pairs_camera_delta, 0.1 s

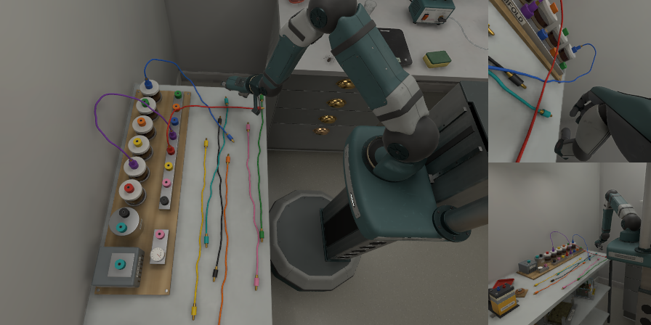R -34 -276 1162, -5 3 100, -91 -42 -3, 15, tips 17 26 106, 17 68 108, 7 43 74. Base. Camera 994, 6 -44 -90

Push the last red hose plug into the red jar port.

position x=+1 y=+1 z=+0 rotation rx=+0.0 ry=+1.7 rz=-2.8 grip=+1 thumb thumb_x=+0 thumb_y=+0 thumb_z=+1 index index_x=+0 index_y=+0 index_z=+0 middle middle_x=+0 middle_y=+0 middle_z=+0 | base forward=+0 left=+0 turn_left=+0.0
